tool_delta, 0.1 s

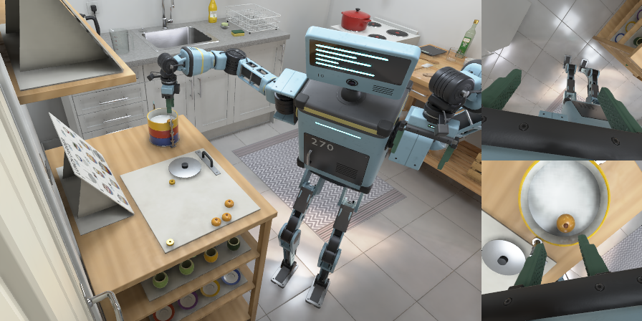R -274 785 1373, -1 100 -1, 2 1 100, 47. L 513 535 740, 0 100 0, -85 0 53, 110. Base. Camera 970, 4 62 79, 100 -6 0

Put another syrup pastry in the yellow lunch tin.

R478467474500501499501 L500500500 B500500500
